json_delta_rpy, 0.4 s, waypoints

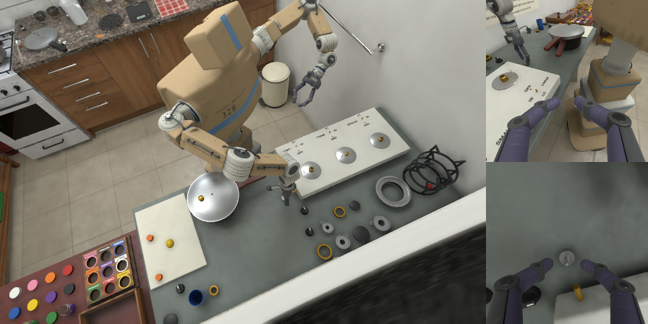R 449 -140 840, 0 0 -100, -63 77 0, 38, tips 0 -28 146, 0 27 146. L 265 251 1005, -10 -84 -53, -99 12 0, 18, tips 0 18 146, 0 -17 147. Base. Camera 606 -525 1970, -34 33 -88, 80 60 -8

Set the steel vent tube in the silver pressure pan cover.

{"right": {"position": {"x": 0.1, "y": 0.1, "z": -24.2}, "rotation": {"roll": 0.0, "pitch": -0.1, "yaw": 0.0}, "thumb": {"thumb_x": 0.0, "thumb_y": 0.2, "thumb_z": -0.1}, "index": {"index_x": 0.0, "index_y": 0.2, "index_z": 0.0}}, "left": {"position": {"x": 0.1, "y": 0.0, "z": -0.1}, "grip": 0.14, "thumb": {"thumb_x": 0.0, "thumb_y": 0.3, "thumb_z": 0.0}, "index": {"index_x": 0.0, "index_y": 0.3, "index_z": -0.1}}, "base": {"forward": 0.1, "left": 0.1, "turn_left": 0.0}}
